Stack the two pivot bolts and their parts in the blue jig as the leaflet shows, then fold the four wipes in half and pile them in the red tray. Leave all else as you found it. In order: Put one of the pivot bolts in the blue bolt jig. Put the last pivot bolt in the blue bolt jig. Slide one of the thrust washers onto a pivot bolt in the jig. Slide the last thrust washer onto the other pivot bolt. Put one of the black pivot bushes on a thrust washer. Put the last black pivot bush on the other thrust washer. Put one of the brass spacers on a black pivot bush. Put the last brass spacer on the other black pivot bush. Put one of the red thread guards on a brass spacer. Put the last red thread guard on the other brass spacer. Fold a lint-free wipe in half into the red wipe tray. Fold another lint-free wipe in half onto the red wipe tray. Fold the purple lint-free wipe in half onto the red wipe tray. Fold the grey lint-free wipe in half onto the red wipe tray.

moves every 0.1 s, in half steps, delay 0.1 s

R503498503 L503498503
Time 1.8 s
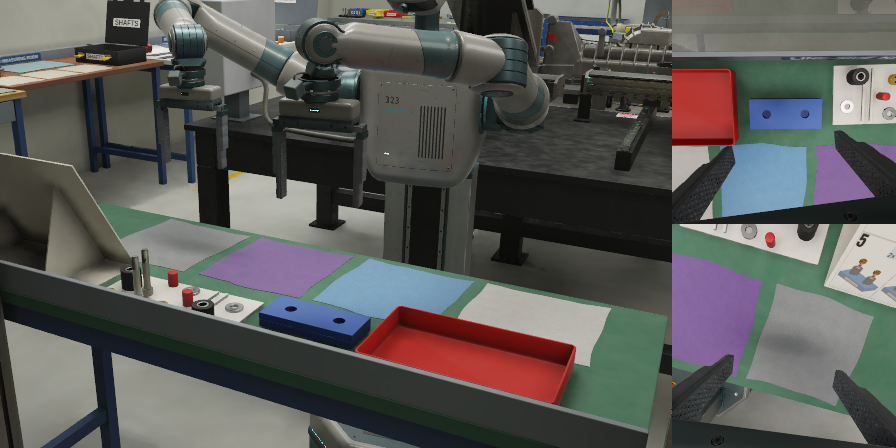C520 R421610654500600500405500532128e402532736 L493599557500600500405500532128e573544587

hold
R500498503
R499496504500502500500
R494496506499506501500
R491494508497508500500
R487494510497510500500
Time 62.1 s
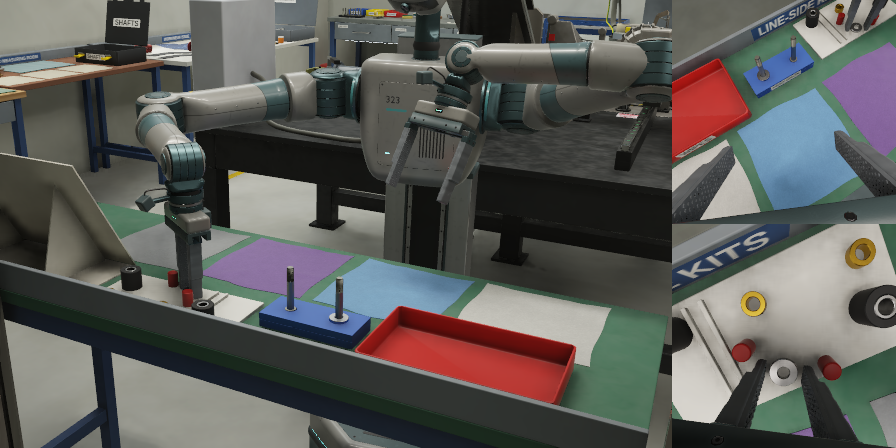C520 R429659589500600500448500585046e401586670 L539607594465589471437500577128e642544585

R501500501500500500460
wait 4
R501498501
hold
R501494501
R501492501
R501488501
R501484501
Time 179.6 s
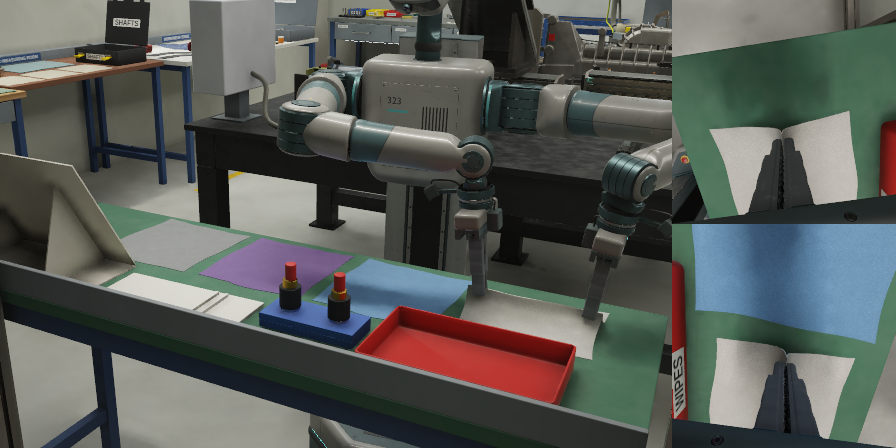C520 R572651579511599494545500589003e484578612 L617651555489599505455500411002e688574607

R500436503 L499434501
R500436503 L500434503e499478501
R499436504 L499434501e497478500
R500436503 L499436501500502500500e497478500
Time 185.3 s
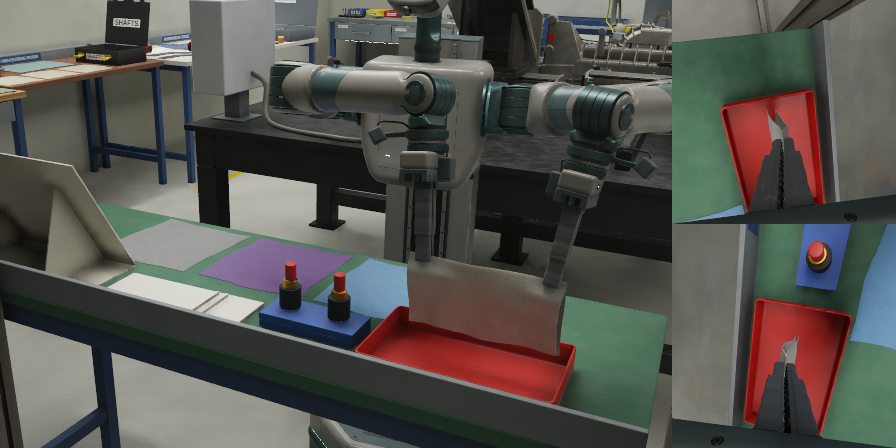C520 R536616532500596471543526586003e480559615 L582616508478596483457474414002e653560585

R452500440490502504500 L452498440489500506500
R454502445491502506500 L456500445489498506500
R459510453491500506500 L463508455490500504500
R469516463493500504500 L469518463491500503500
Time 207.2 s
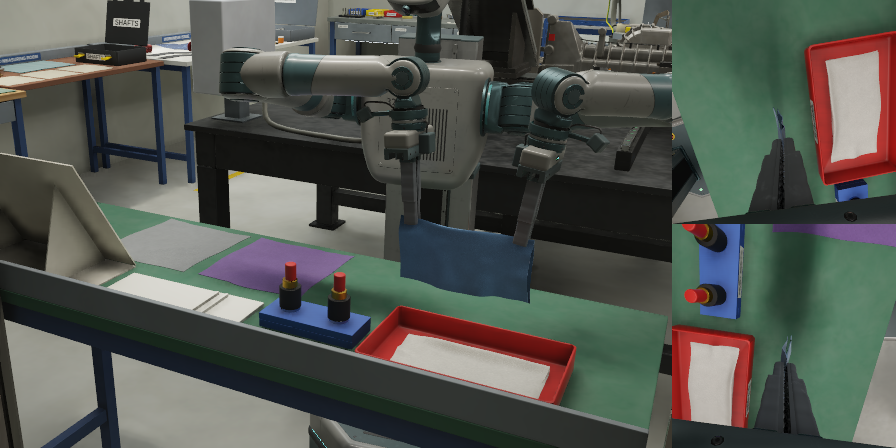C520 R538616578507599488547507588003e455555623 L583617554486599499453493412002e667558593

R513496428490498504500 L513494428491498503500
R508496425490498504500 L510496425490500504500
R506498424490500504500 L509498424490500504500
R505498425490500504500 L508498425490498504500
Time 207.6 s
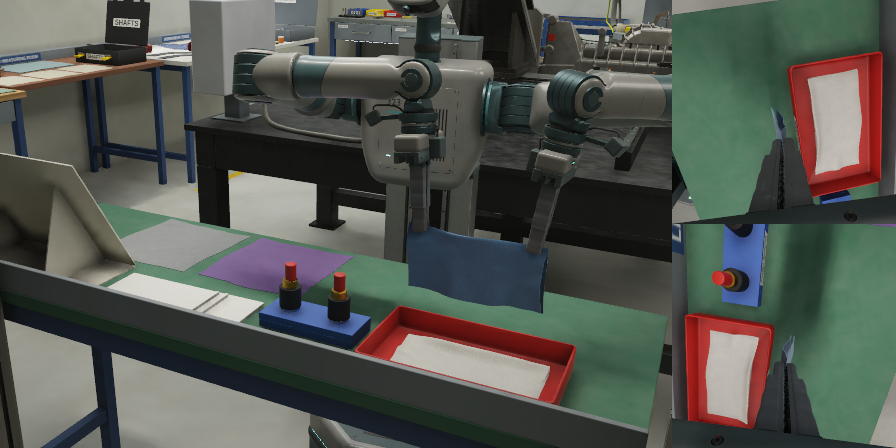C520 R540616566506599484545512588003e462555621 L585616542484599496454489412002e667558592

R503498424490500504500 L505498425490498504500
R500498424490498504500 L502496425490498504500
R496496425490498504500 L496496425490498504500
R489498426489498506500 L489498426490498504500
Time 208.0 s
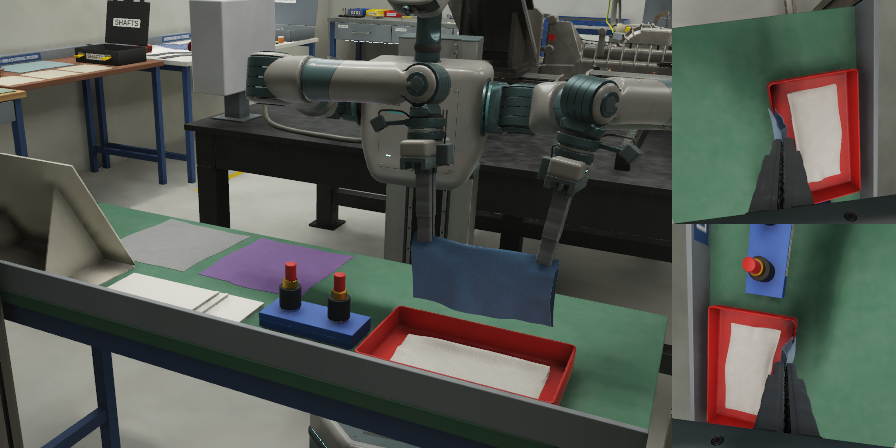C520 R541616554503598480545516588003e469556618 L586616530482598491455484412002e664560591

R481498429489500506500 L481498429487500504500
R472498429489500506500 L474496431487500504500e458500477
R466496429490500504500 L468496431489500506500e452502474
R464496432490500504500 L464498432490500504500e446500474
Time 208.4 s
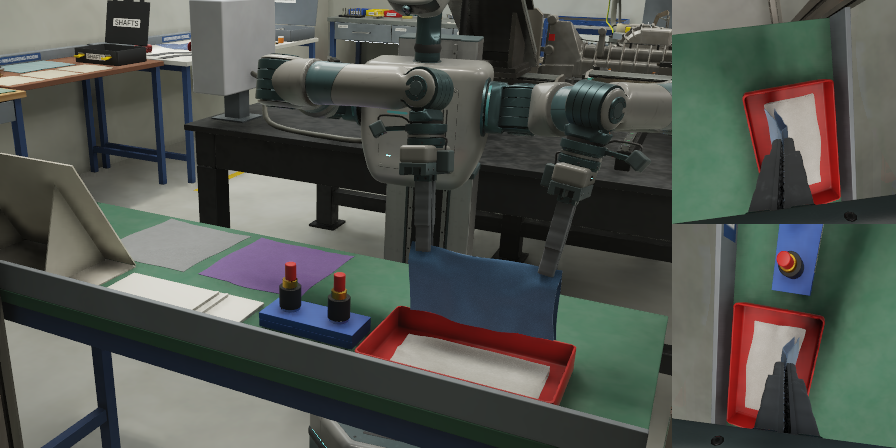C520 R538616542501597475544522587003e474556617 L583616519479597486456478413002e659560588

R464498432490500504500 L464498432490500504500
R464498432489500506500 L464498432490500504500
R464498432489500506500 L464496432490500504500
R462498433489500506500 L464496432489500506500
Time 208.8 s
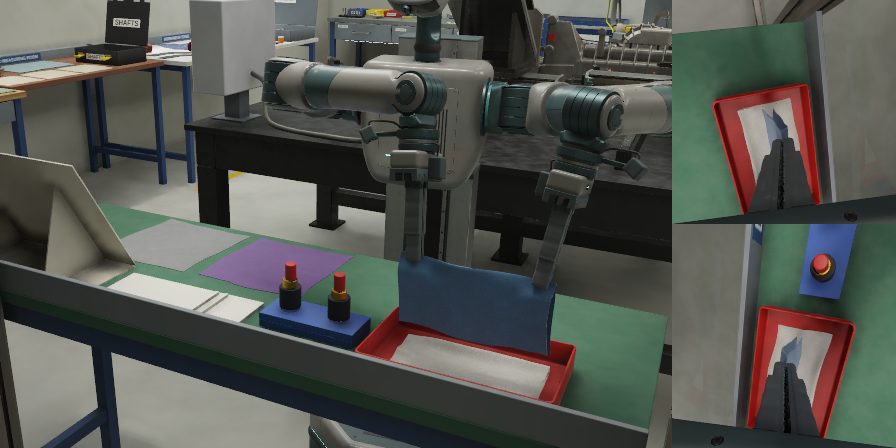C520 R533616531499596471543527586003e477558616 L578616508477596482456473414002e651560584

R462500436490500504500 L464498435489498506500
R465504439490500504500 L466504440489500503500
R473512450491500503500 L472512452491500503500
R478520463 L478520463493500501500
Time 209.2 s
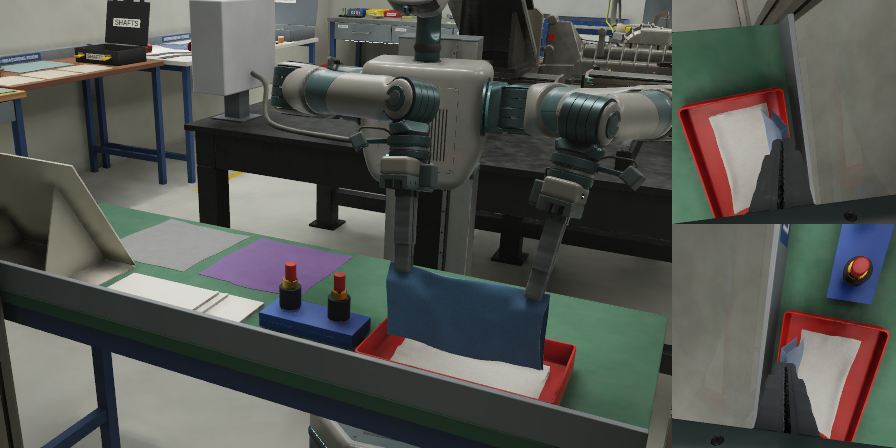C520 R527617521497594467543532585003e482560615 L573617497475594477457468416002e643562580

R486528477 L486528477
R492534489496500501500 L492534489
R496536496 L496534496
R497534500 L499534501
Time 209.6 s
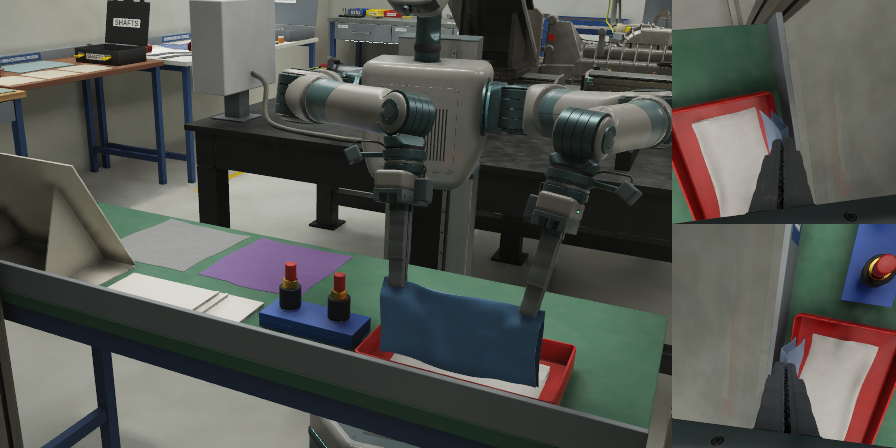C520 R525621516496593465542534584003e484563614 L570621493474593475457466416002e639564579

R497530503 L499530501
R499526504 L500524503
R499520504 L500518503
R499514504 L500514503
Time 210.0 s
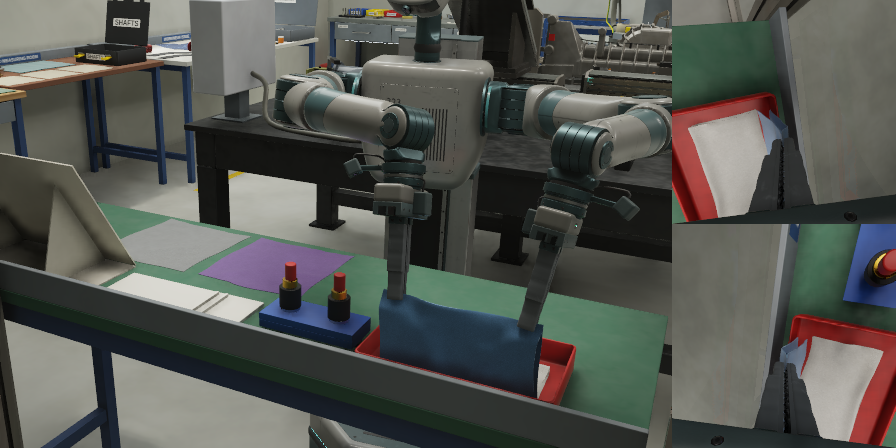C520 R525626516496593464542535584003e483566614 L570626493474593475457466416002e639567578

hold
hold
hold
hold
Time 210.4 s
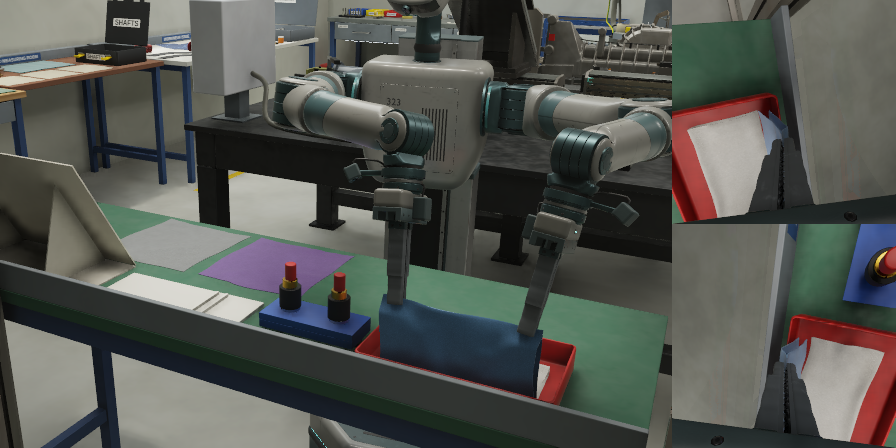C520 R525628516496593464542535584003e483567614 L570628493474593475457466416002e639568578

hold
hold
L499496504
L497496506
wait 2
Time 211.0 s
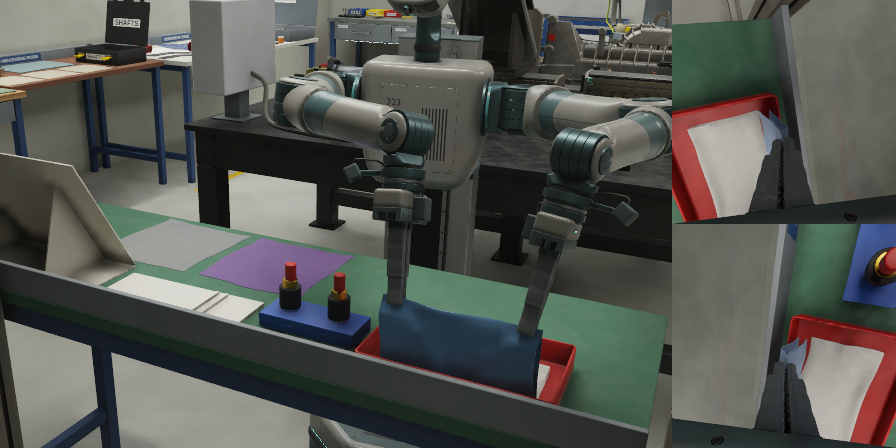C520 R525628516496593464542534584003e483567614 L570628493474593475457466416002e639568578

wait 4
R500500508 L500500506
R501504513 L503504509
R503508517 L506508514499500501500
R506512520 L507512518
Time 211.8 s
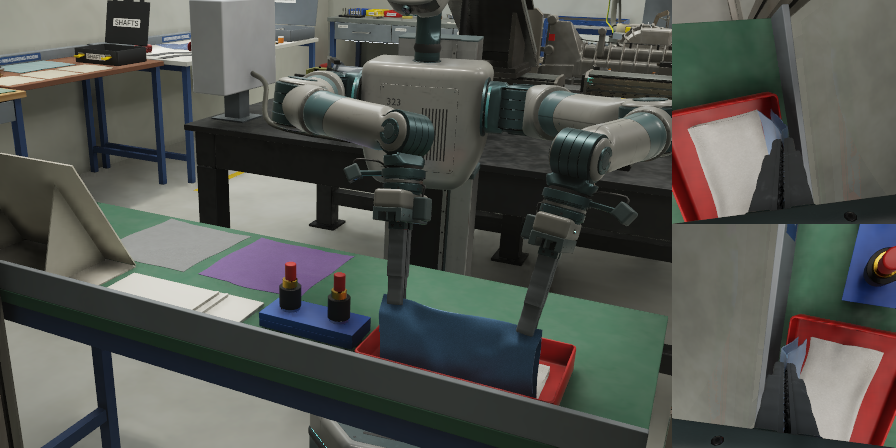C520 R525628516496593464542535584003e482567614 L570628493474593475457466416002e640568578

R508518523 L510518524
R510522527 L511522528
R513526530 L514524531
R513528533 L514526531
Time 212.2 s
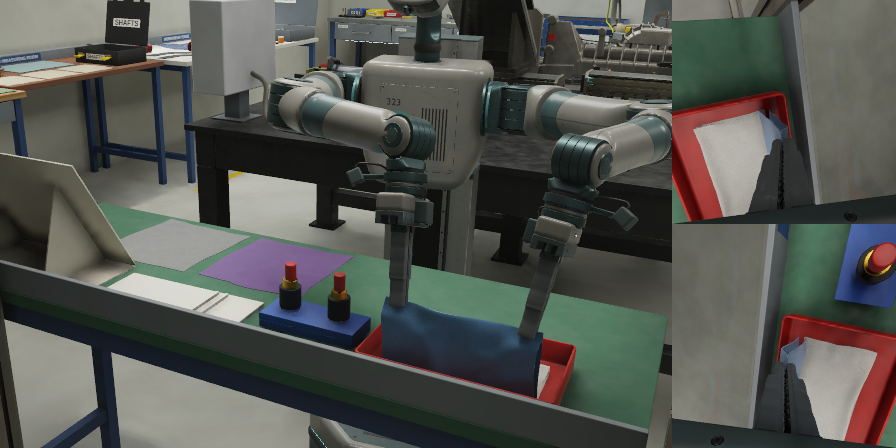C520 R526631519496593464542535584003e480567614 L572631496474593475457465416002e644569580

R514528534501500499500 L514528534
R514530534 L515530535
R515530535 L515530535e525510509
R515530535 L517530534
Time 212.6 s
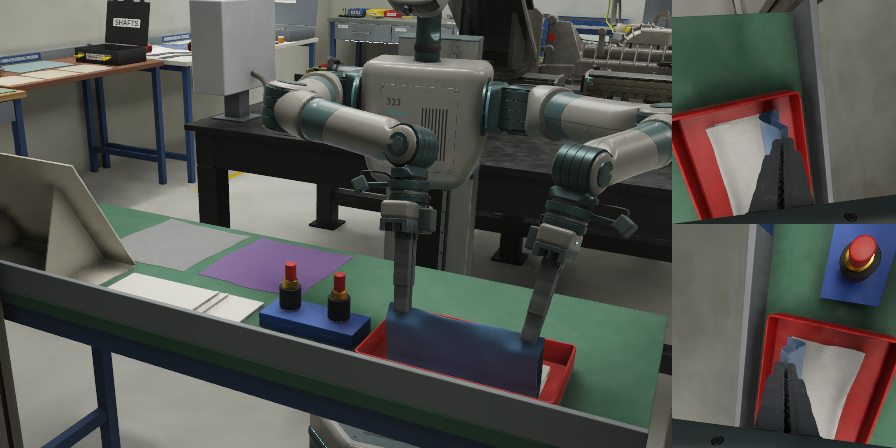C520 R529635524496593464542534584003e477569614 L574636501474593475458465416002e649571581

R515528535 L514528534501500501500
R514528534 L514528534
R514530534 L514530534
R514530534 L514530534
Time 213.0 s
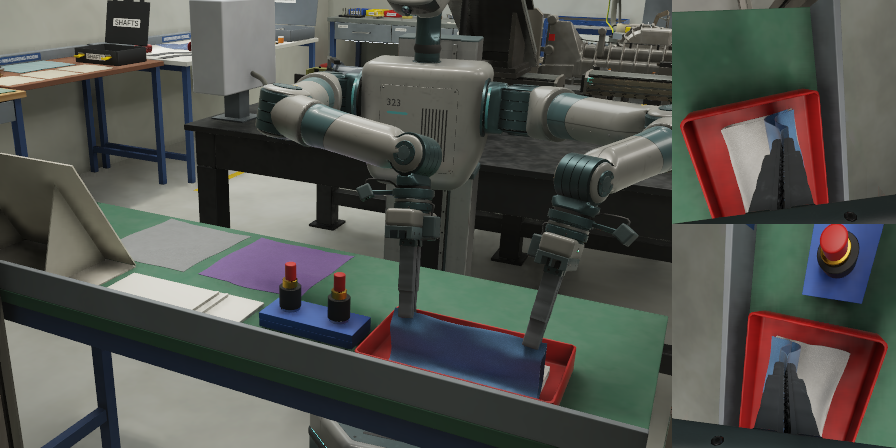C520 R531640529496593464542534584003e474571614 L577641506473593475458465416002e655572583

R514532534 L515530533
R514532534 L514530531
R514532534 L514530531
R514532531 L513532533
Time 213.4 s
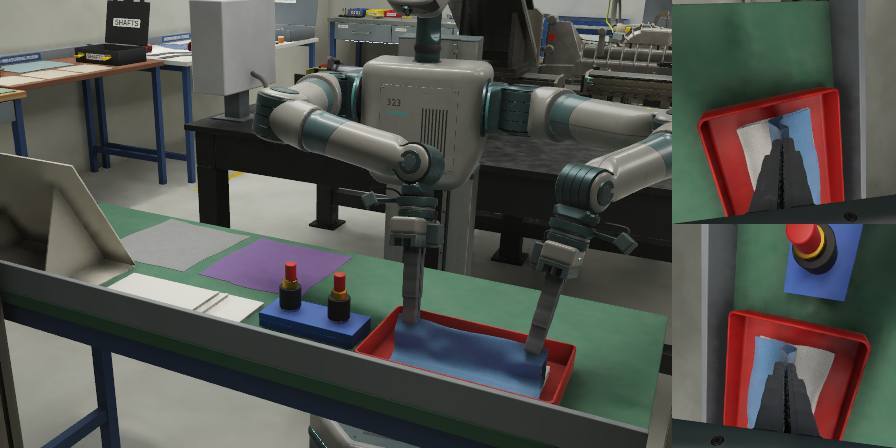C520 R534646534496593464543534584003e473573615 L579646510473593475458465416002e659575586

R513530530 L514530531
R511528528 L513528530
R510524524 L510524524
R508522520 L507522521
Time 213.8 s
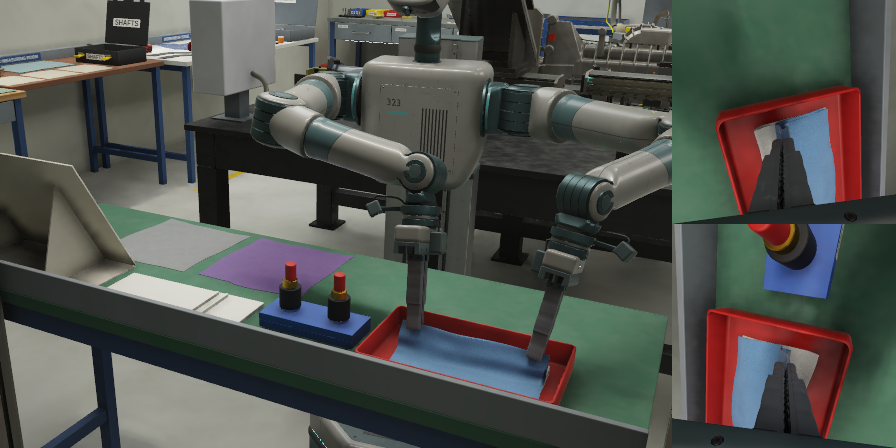C520 R536651538496593464542534584003e472575615 L581651515473593475458465416002e663577588

R506516517 L506516517
R504512513 L504514513
R503508511 L504510510
R503508509 L503508509
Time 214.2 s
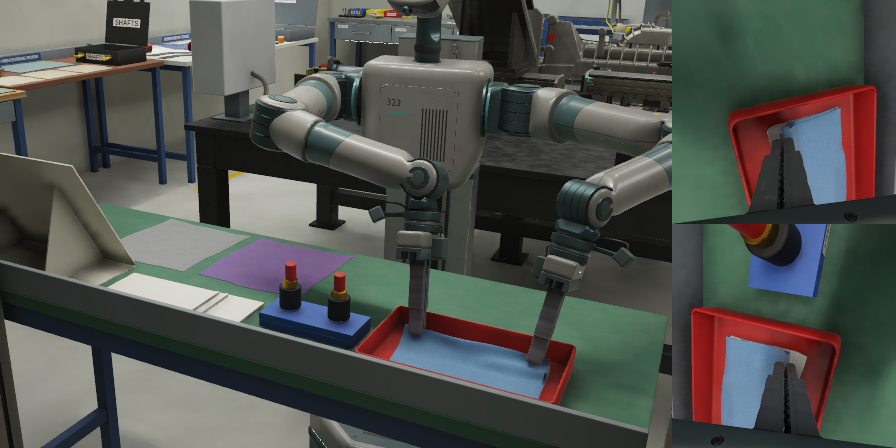C520 R537654540496593464543534584003e472577615 L582654517473593475458466416002e665578589

hold
hold
hold
hold
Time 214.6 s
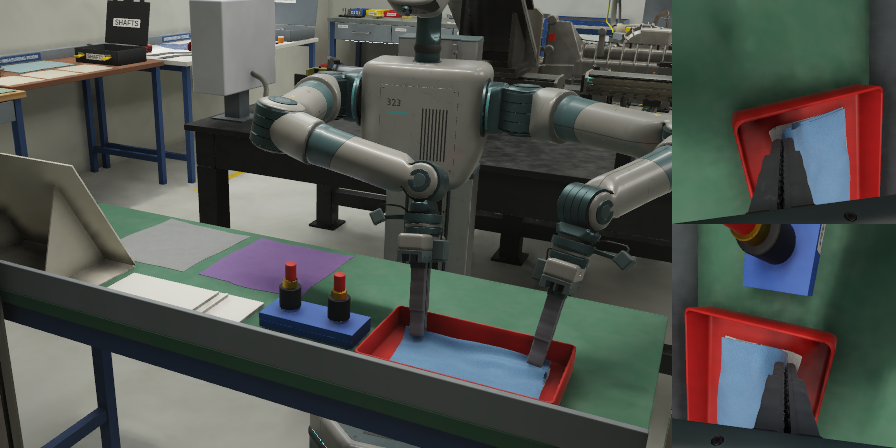C520 R537655541496593464542534584003e472577615 L583655518473593475458466416002e666579589

R497498503499500501517 L499498504499500499518
hold
hold
R500496503500500500500 L499496501500500500500
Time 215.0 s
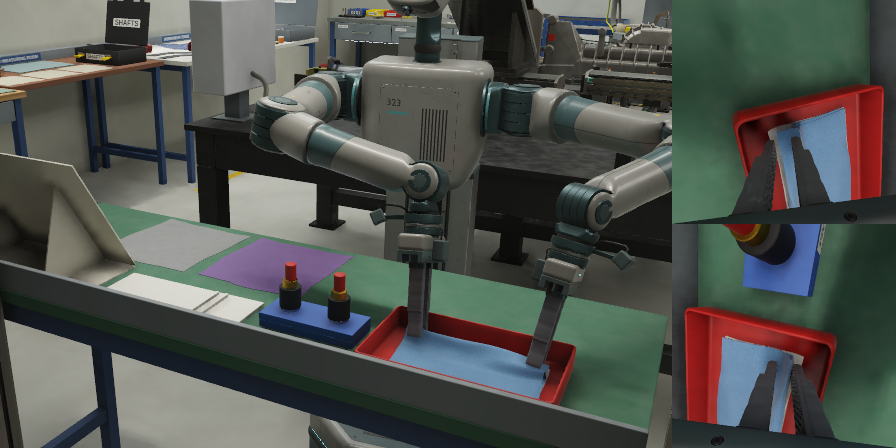C520 R537655541496593464542534584020e472577615 L583656518474593475457465416020e666579589

R501494504 L500494503
R500490506 L501490504
R501484507 L501484507
R503478511 L503476511
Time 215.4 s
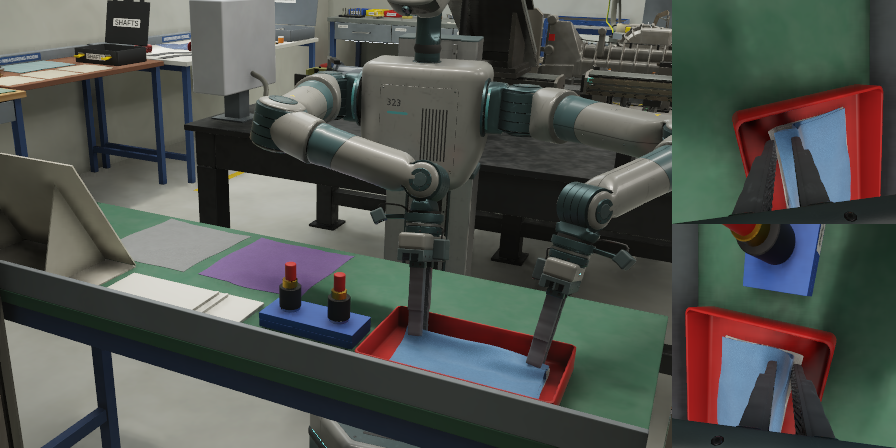C520 R538655541496593464542534584020e472577615 L583655518473593475458466416020e666579589

R504468516e503478500 L504466516
R506460520 L506460520
R507452524 L507452524501500499500
R505446528504500499500 L505446528503500497500
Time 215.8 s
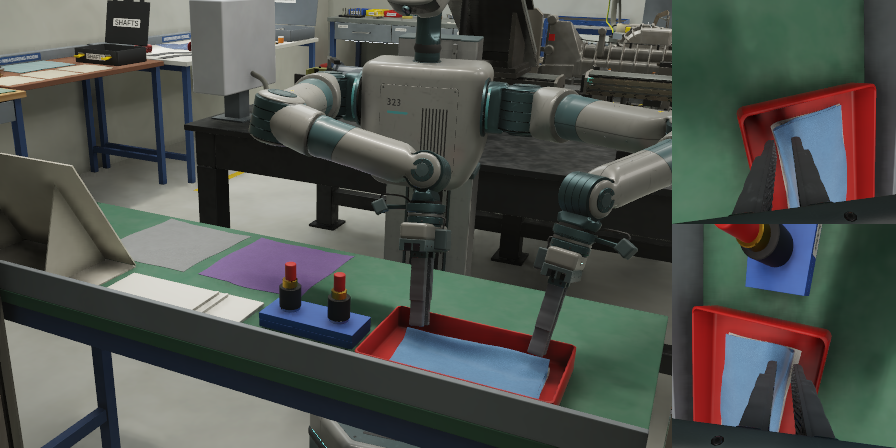C520 R538650543496593464542534584020e471574615 L584650520473593475458465416020e667577590

R504444533 L505442531504500496500e506472506
R503444531506500497500 L504444533506500497500e500468503
R503450531506500497500 L504448530506500497500e500470503
R503456528 L504456527506500497500e499478501
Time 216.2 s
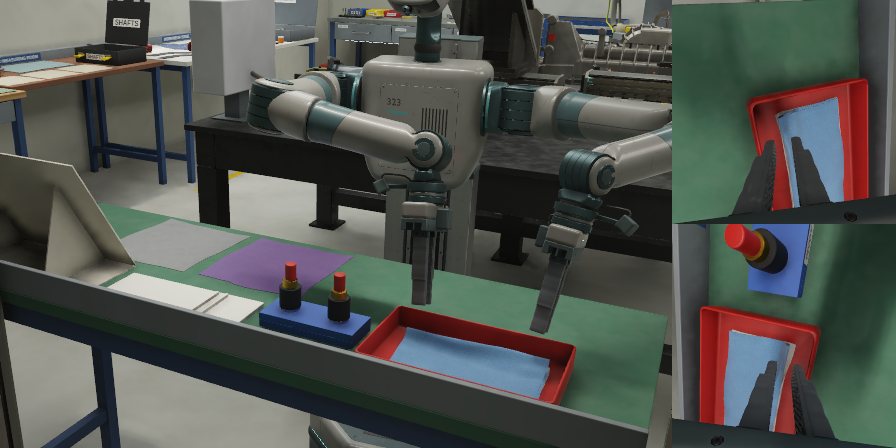C520 R539642548496594466543532585020e470568616 L585642524475594477457468416020e669573592

R503462523504500499500 L501462524
R501468518 L501468518
R500478514 L501476516501500499500
R499486510501500499500 L501484510501500499500
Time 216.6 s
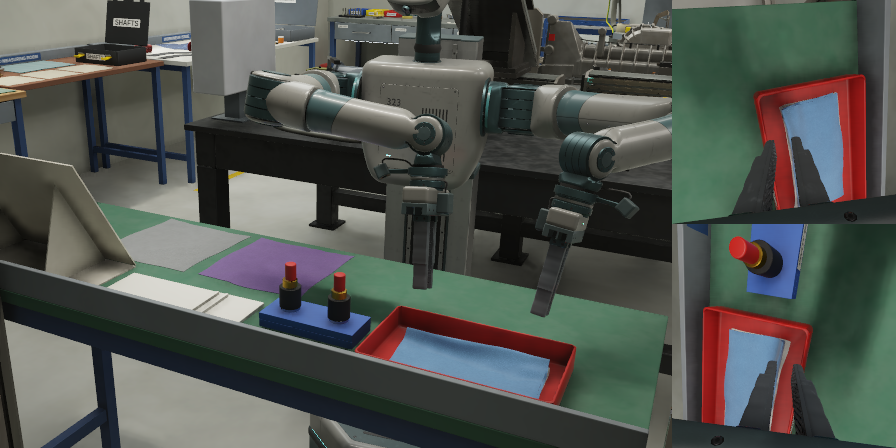C520 R540636551497595468543530585020e469565617 L585637528476595479457470415020e670570593

hold
L499496504
hold
hold
R496496513501500499526 L494496511501500499525
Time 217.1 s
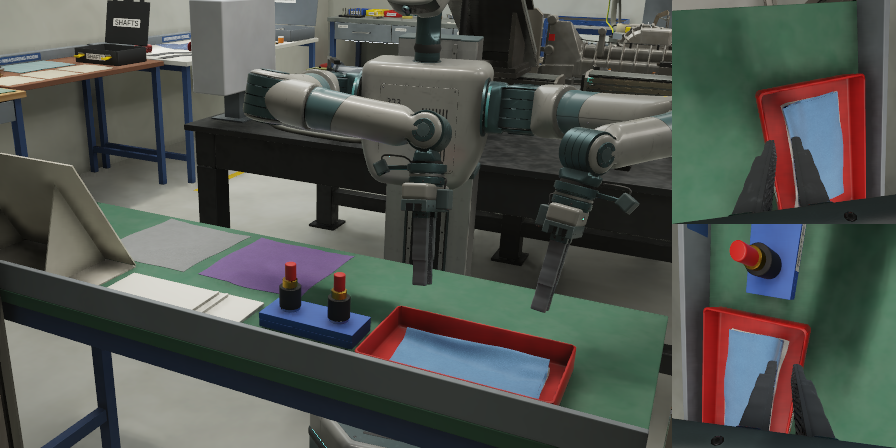C520 R540635552498595468543529585020e468564617 L585635528476595479457471415020e670569593

R491496523 L490496521
R484494535504500499500 L483494537504500499500
R479494549504500499500 L479494549504500499500
R473492563506500497500 L471492562506500497500
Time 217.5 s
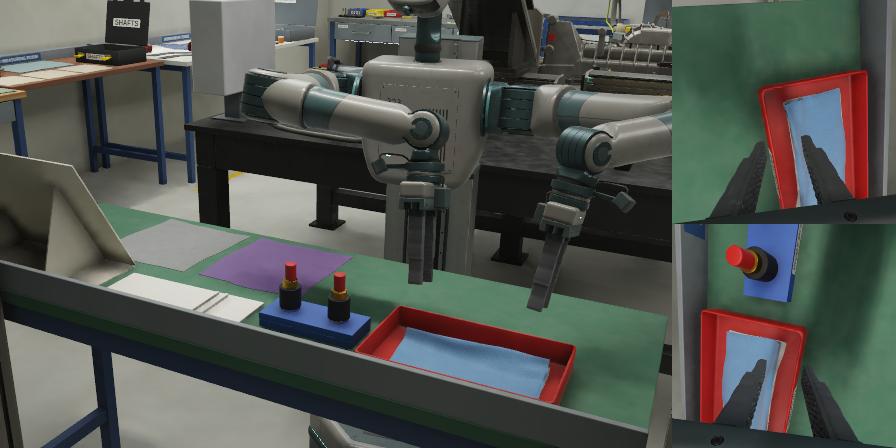C520 R539635554498595469543529586046e466564617 L584635531477595480456472415045e670569593

R466492576507500496500 L467492575507500496500
R460490590510500496500 L460490590509500494500
R453490600511500494500 L454490602511500494500
R446492610513500493500 L446490610511500494500
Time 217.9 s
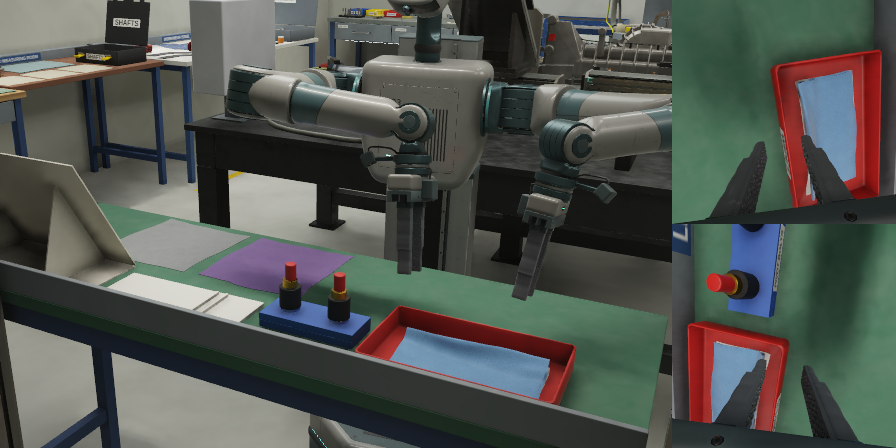C520 R534634564500596472544525586046e458562621 L580634541478596483456475414045e669567592

R437492613513500493500 L437492613511500494500e459478479
R423496607511502494500 L423494607511500494500e442476470
R410500600510500496500 L410500600510500496500e427478463
R400504593509500497500 L400504593510500496500e413482457
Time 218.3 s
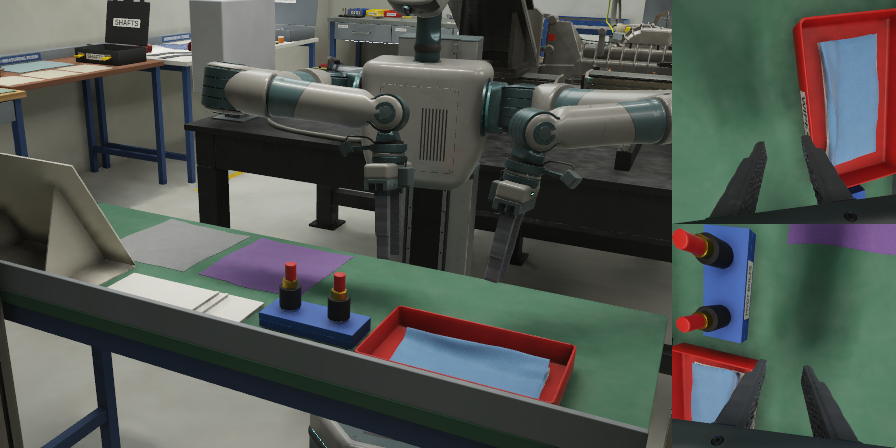C520 R525633580503597478544519588046e444562627 L571633557481598489456481412045e664564590

R395508590509500497500 L395506587509500497500e404482457
R392508587509500497500 L393506586
R391508586509502497500e398512590 L392506584506502497500
R392508584509500497500e403510596 L392506584506502497500
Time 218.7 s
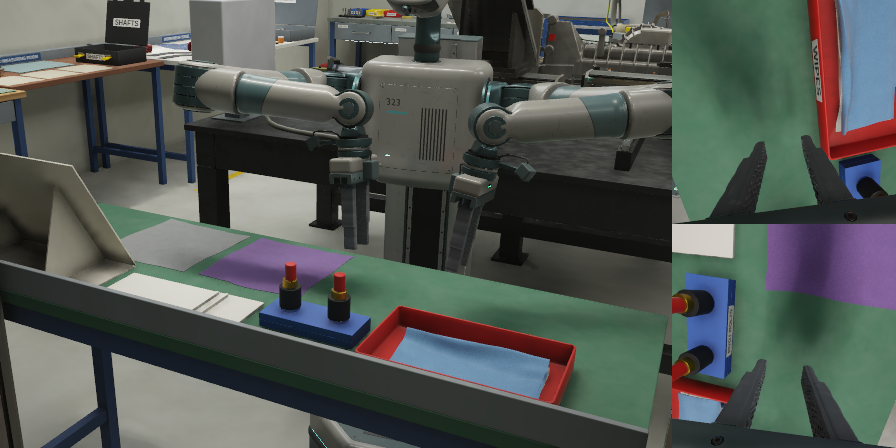C520 R510634594505598481545514588046e428563639 L555634571483598493456486411045e651561583

R392508584509500497500 L392506584509502497500
R393508586 L392508584
R392506584507500499500 L392508584507500499500
R393506586507500499500 L392508584506500497500
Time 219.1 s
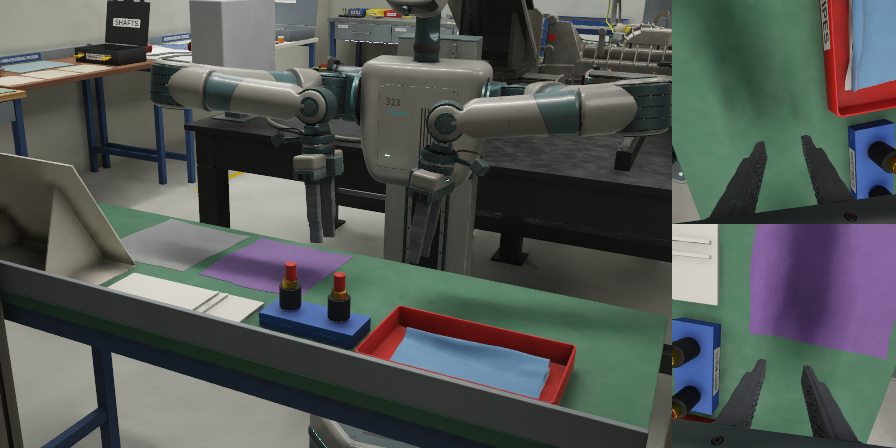C520 R493635607507599485545510589046e412565654 L538636583485599496455490411045e632559578

R393506586509500497500e426518627 L392506584506500497500e366494489
R395508584 L393506583506500497500e369494495
R393508583507502499500 L393506583507500499500e367498502
R395508584507502499500 L393506583507500499500e367502508
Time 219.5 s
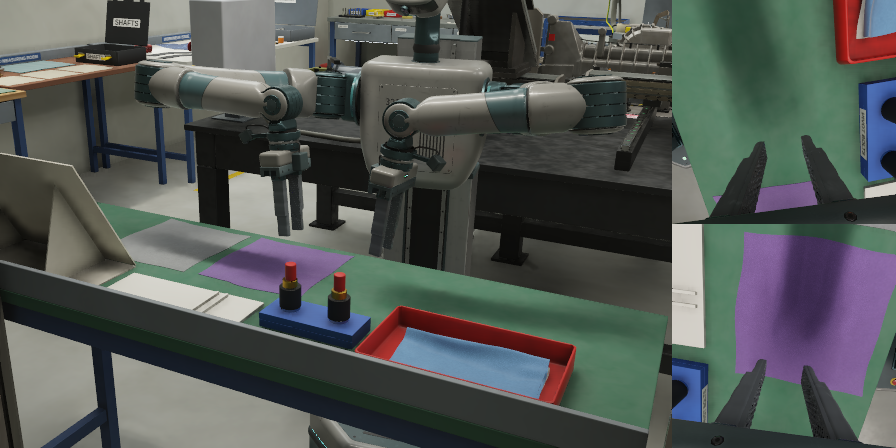C520 R476637619508599488545507589046e400568674 L521637596487599499455494411045e612558576

R395506581509500497500 L395508581507500499500
R398506581 L396508580
R402508577506500497500 L402508577504500499500
R418516567507500499500 L416516566504500499500
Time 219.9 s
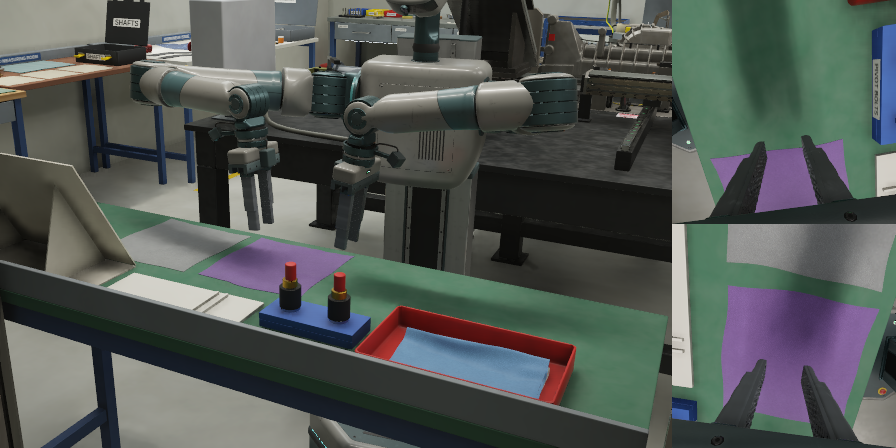C520 R459638632510599491545503589046e392571697 L504638608489599503455497411045e591558577

R436528552 L435528553
R460540534 L460542534503500500500
R479550518 L479550518
R490550510 L491550508
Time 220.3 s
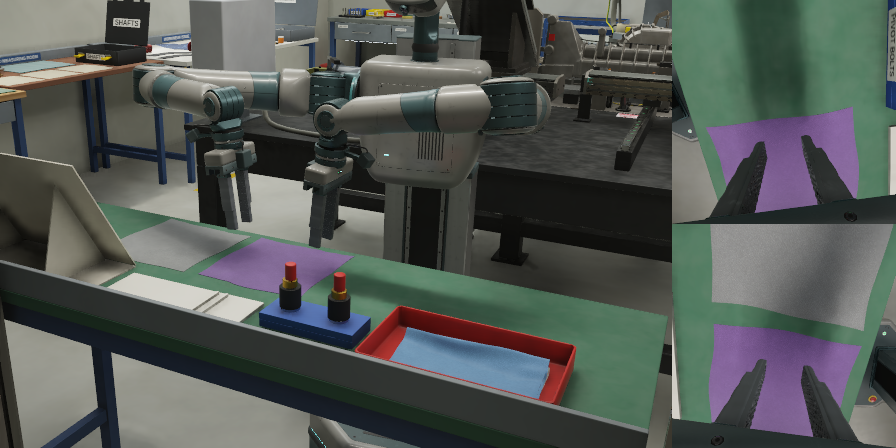C520 R447642641511599494545500589046e389575713 L493642617490599505455500411045e577561581

R497544506 L497544506
R500534503 L500536503
R503524503 L503526503
R504516501 L501516501
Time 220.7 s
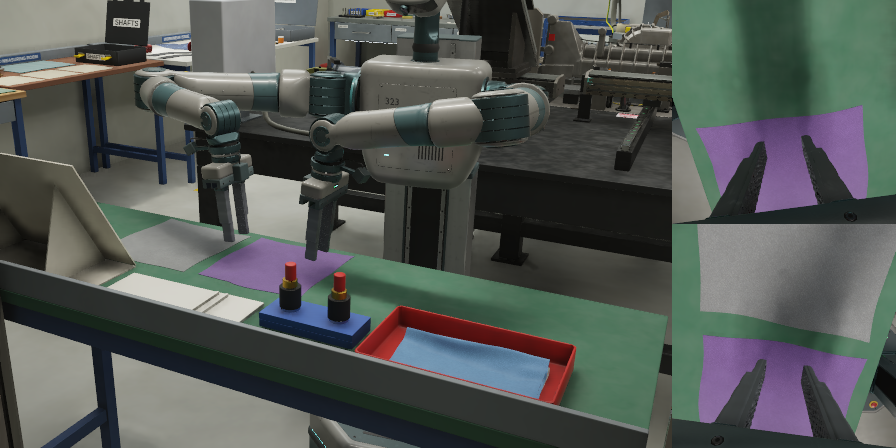C520 R446649642511599495545500589046e389578714 L491650618490599505455500411045e574566580

hold
hold
R501498501
hold
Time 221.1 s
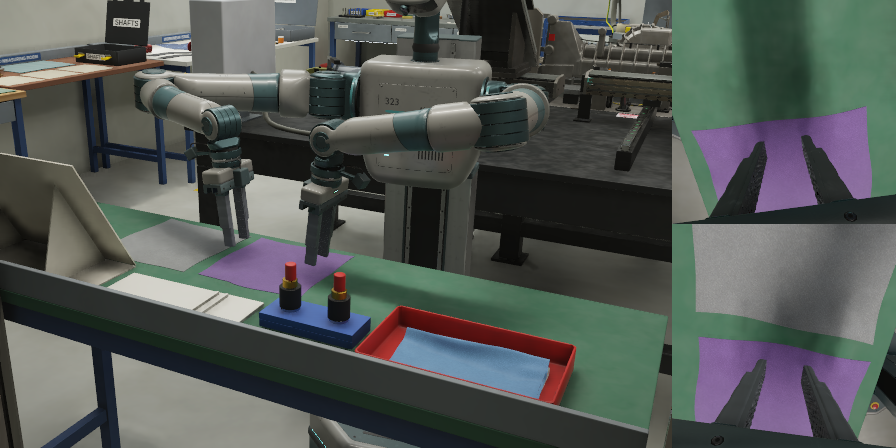C520 R446652642511599495545500589046e389579714 L491652618489599505455500411045e574567580

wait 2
R503498500 L504498501
R504498499 L506498500
L507498499
R504498499
hold
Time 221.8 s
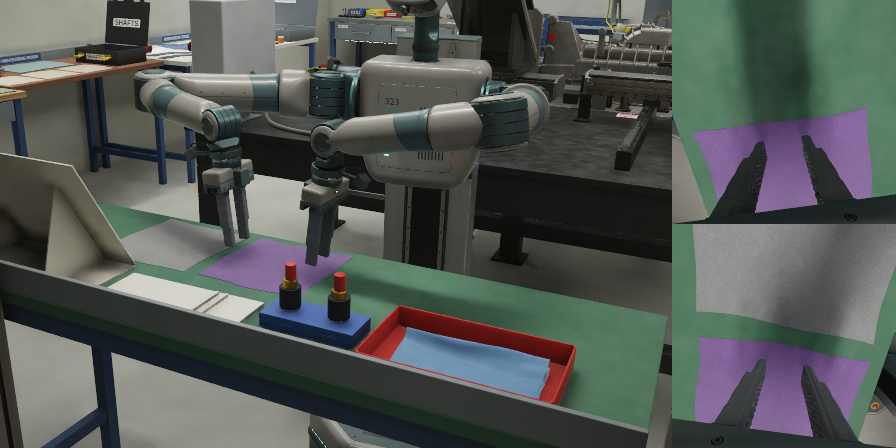C520 R446652642511599495545500589046e389579714 L492652618489599505455500411045e574567580

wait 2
R504502501 L501502501
R504506501 L501508501
R504514501 L503514503
R503520500 L503520503e497508500
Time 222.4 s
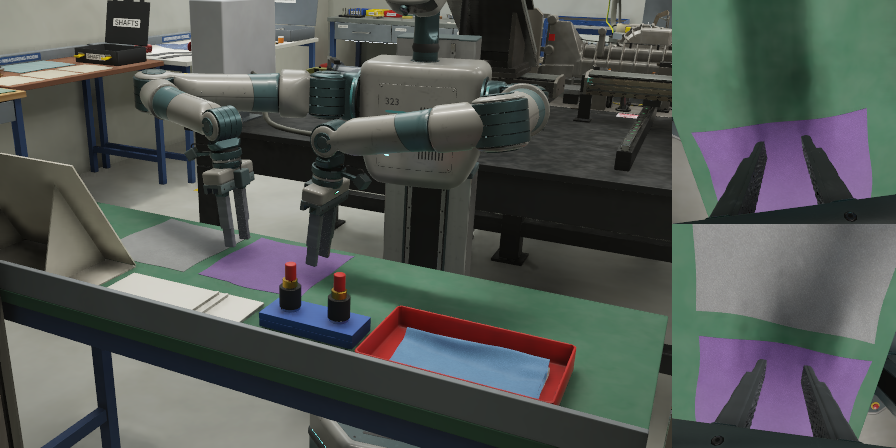C520 R446652642511599495545500589046e389579713 L492652618489599505455500411045e575568580

R501524501e500502500 L503522503
R501524501 L503524503
R503524500 L501524501501502501500
R504524501 L503524503
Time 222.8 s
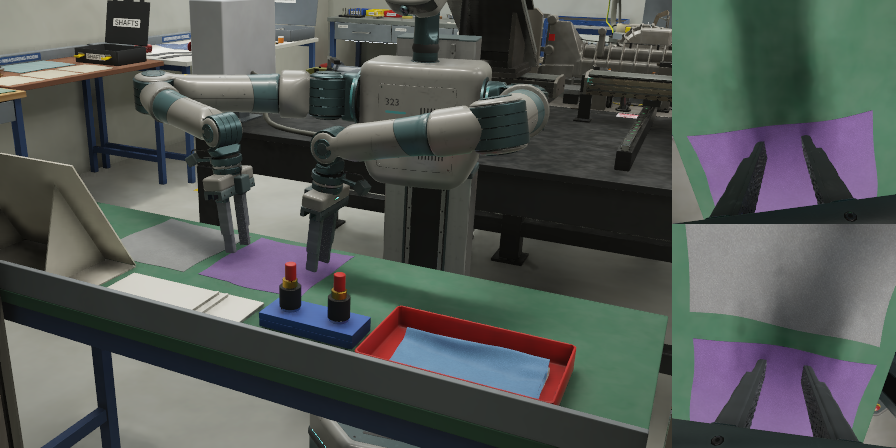C520 R446656642511599495546500589046e389580713 L492656618489599505455500411045e574569580

R504522501 L503522500
R501516501 L504516501
R501510501
L503504503
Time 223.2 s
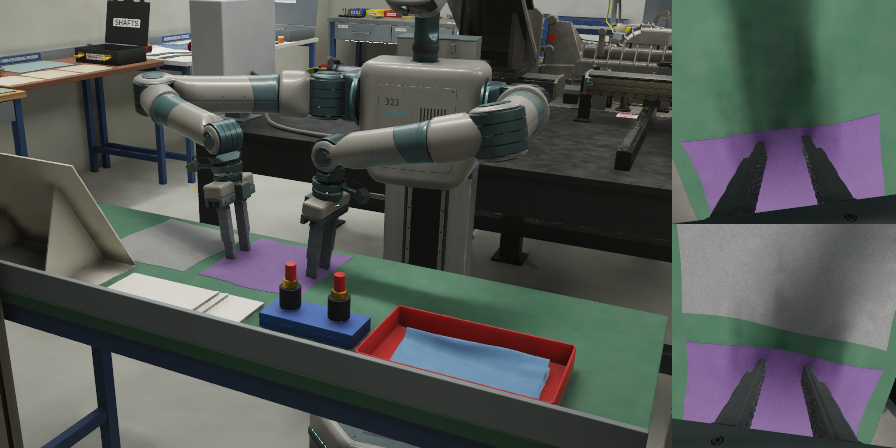C520 R447659642511599495546500589046e389581713 L492660618489599506454500411045e574572580

hold
hold
R501502501500502500497 L501502501500500500497
L501502501500500500496
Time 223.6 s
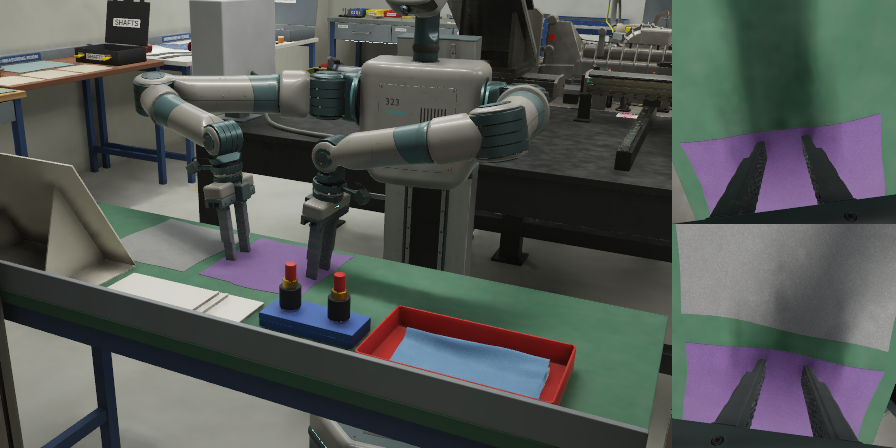C520 R446660642511599495546500589046e389581713 L492660618489599506454500411045e574572580

R501502501500500500497
L501502501500500500497
R503502500500500500497
L501502501500500500497
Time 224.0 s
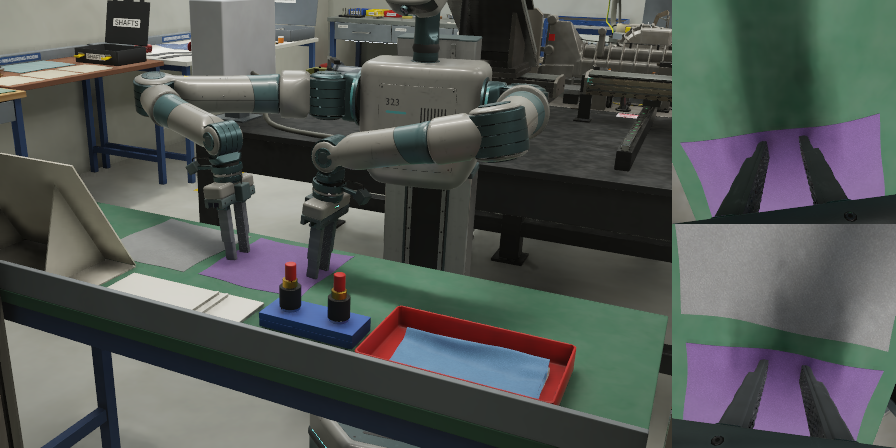C520 R446660642511599494546500589039e389581713 L492660618489599506454500411039e574572580

R503502500500500500497
L503502503500500500497
R503502503499500499497
L503502503500500500497
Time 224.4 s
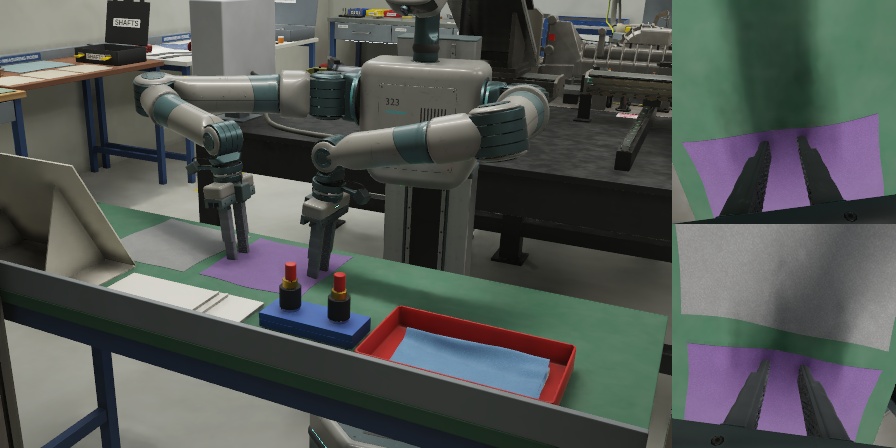C520 R446660641510599495546500589034e389581712 L492660618489599506454500411034e574572580

R503502503500500500497
R501502501500500500500 L503502500500500500497
R503502500500500500497
L503502500500500500497
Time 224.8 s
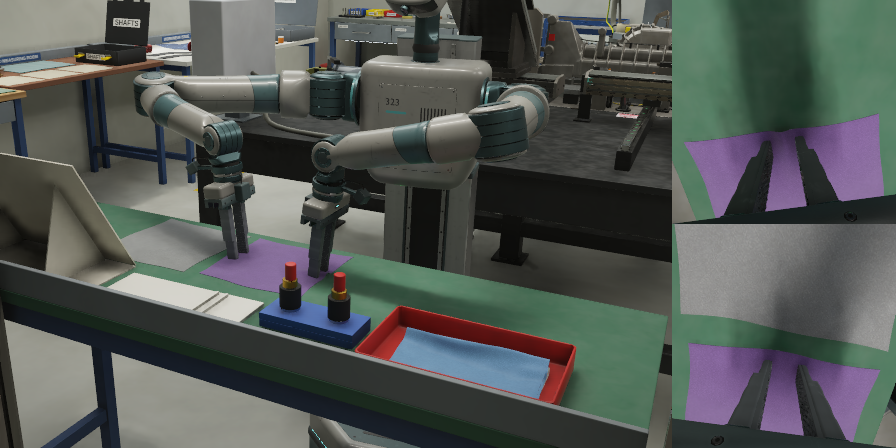C520 R446660642511599494546500589029e389581713 L492660619489599506454500411030e574572580

R503502500500500500497
L503502500500500500497
R501502501500500500497
L503502500500500500497
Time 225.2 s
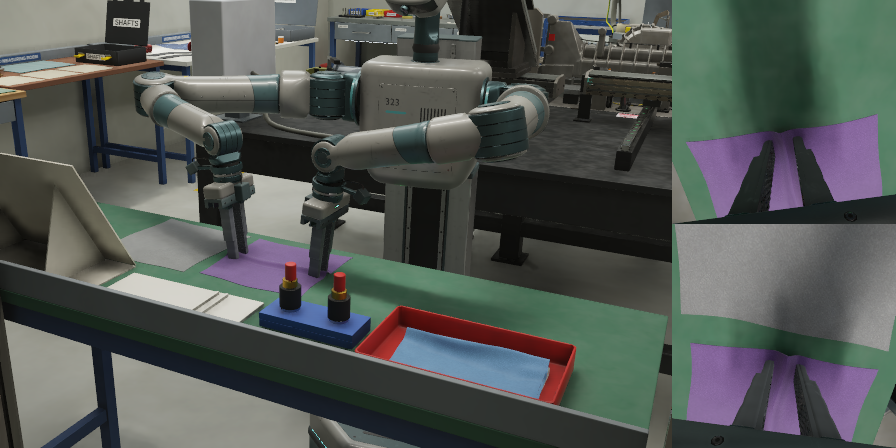C520 R446660642511599494546500589024e389581713 L492660618489599506454500411025e574572580

R503502503500500500497
L501502501500500500497
R503502503500500500497
L501502501500500500497
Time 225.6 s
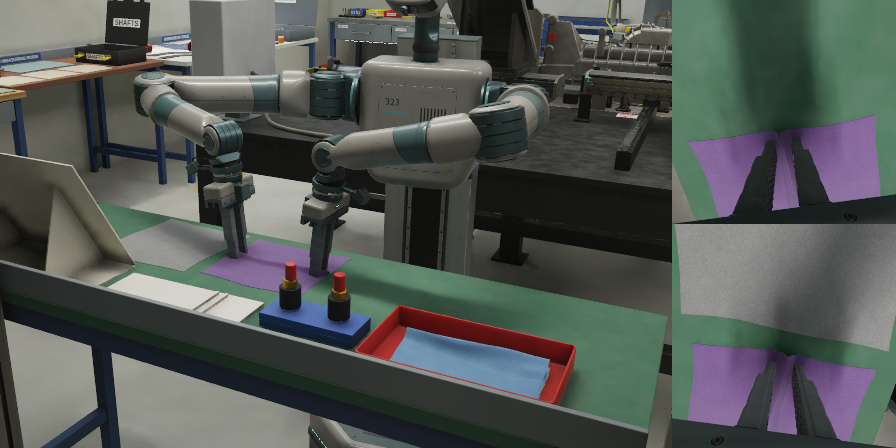C520 R447660642511599494546500589019e389581713 L492660618489599506454500411020e574572580

R501502501500500500497
L501502501500500500497
R503502500500500500497
L503502503500500500497
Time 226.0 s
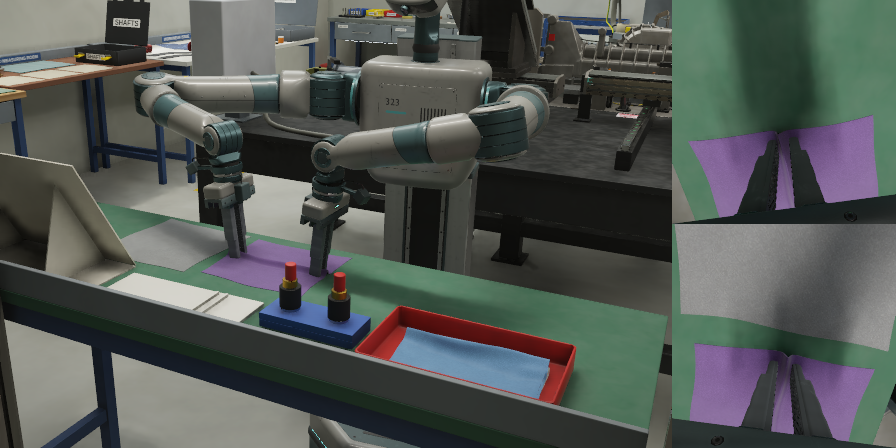C520 R446660642511599494546500589015e389581713 L492660618489599506454500411015e574572580

R501502501500500500497
L504502501500500500497
R503502503500500500497
L504502501500500500497
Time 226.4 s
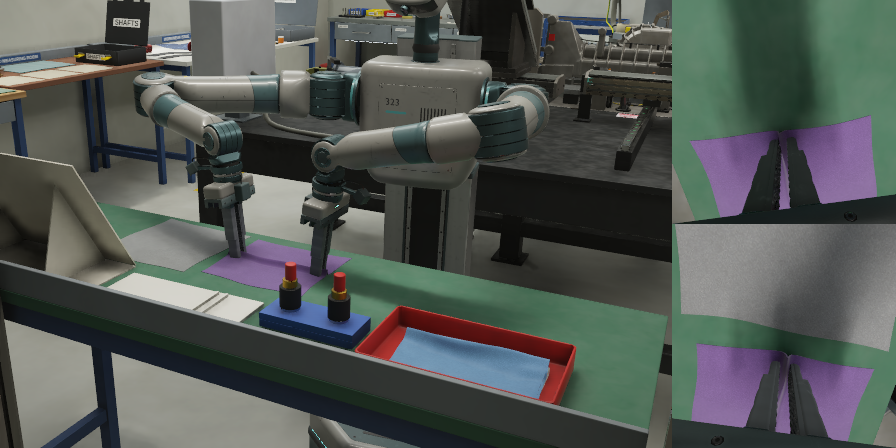C520 R446660642511599494546500589009e389581713 L492660618489599505454500411009e574572580

R503502503500500500497
L503502503500500500497
hold
hold
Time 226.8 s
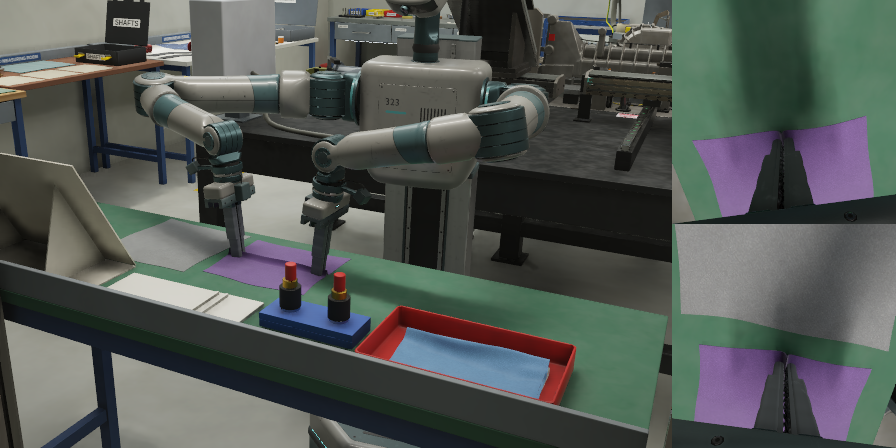C520 R447660642511599494546500589003e389581713 L492660618489599505454500411002e574572580

hold
hold
L503502500501500499508
hold
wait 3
